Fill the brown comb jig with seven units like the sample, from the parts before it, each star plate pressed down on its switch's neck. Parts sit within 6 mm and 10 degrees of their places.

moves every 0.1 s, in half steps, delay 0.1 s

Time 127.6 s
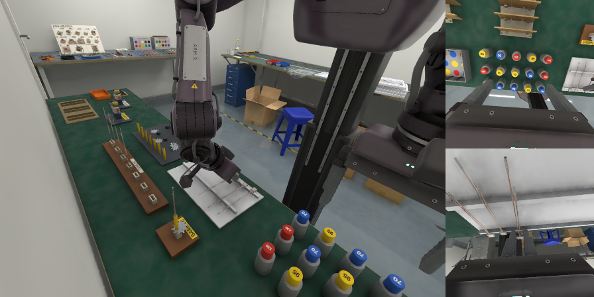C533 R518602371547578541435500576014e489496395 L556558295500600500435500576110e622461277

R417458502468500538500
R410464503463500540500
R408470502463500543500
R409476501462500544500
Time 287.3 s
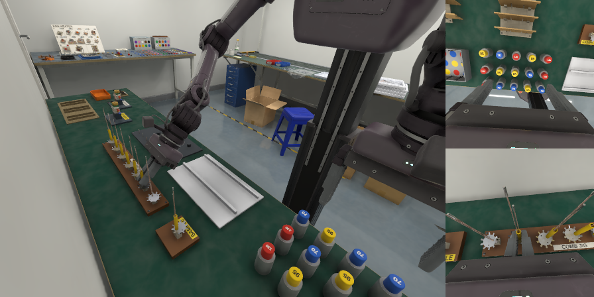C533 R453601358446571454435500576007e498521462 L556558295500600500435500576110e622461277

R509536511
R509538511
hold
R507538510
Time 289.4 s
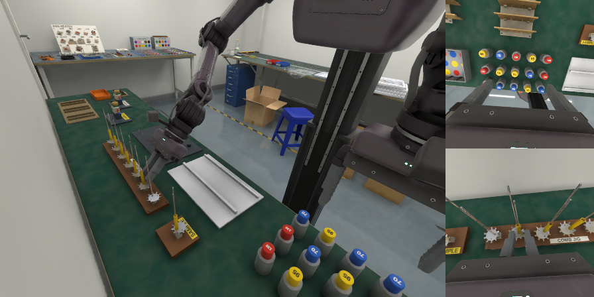C533 R457597361447572455435500576018e497518468 L555558295500600500435500576110e622461277

R512472582
R503484590
R502494592501500501500
R502504586
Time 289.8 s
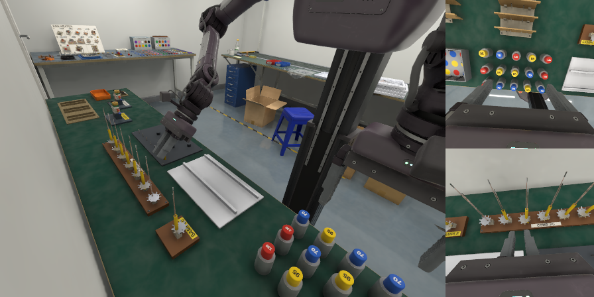C533 R460590376447572455435500576018e496505482 L556558295500600500435500576110e622461277

R505510578
R505510558
R503506537
R500502517
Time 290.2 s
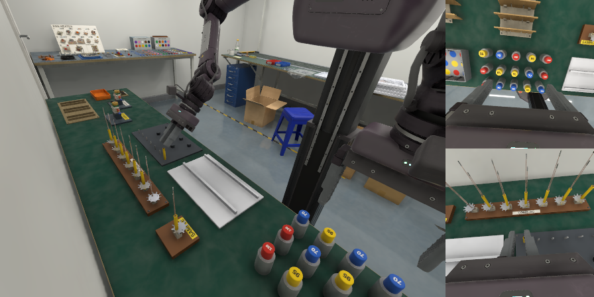C533 R461592395447572455435499576018e496495489 L555558295500600500435500576110e622461277

hold
R501500501
hold
R503502500
R497514497
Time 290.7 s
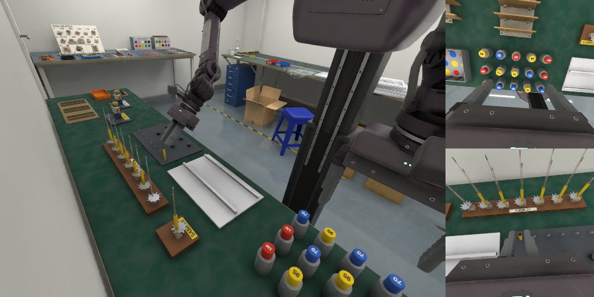C533 R460592398447572456435499576018e496493489 L555558295500600500435500576110e622461277

R491530494
R493546493
R493554493
R496546496
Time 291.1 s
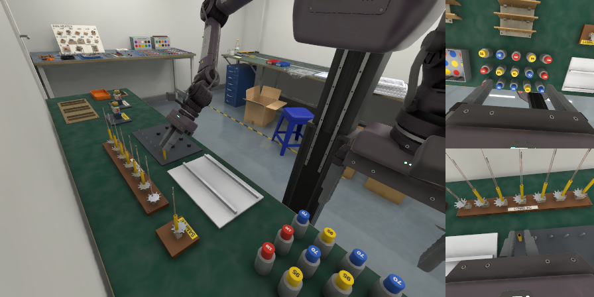C533 R459599396447572456435499576018e497499487 L555558295500600500435500576110e622461277

R501532499
R503516500
hold
hold
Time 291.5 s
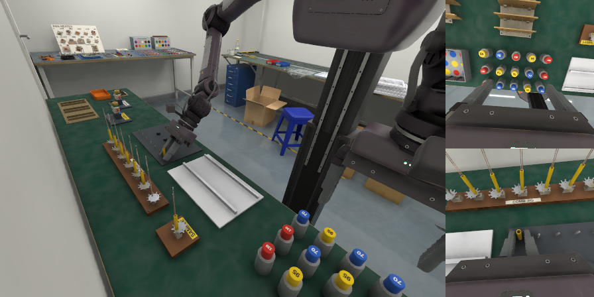C533 R458607396447572455435499576018e499505484 L555558295500600500435500576110e622461277

R501498501500500500490
hold
hold
hold
hold
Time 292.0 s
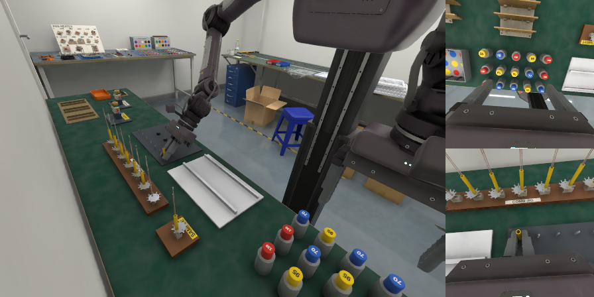C533 R458607396447572456435499576008e499505485 L555558295500600500435500576110e622461277

R501498501500500500497
hold
hold
R501496501
R501482501
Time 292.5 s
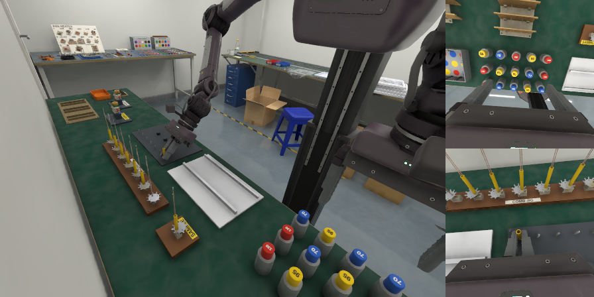C533 R458607396447572456435499576007e499505485 L555558295500600500435500576110e622461277

R503462500
R503434494
R506414483
R514416457
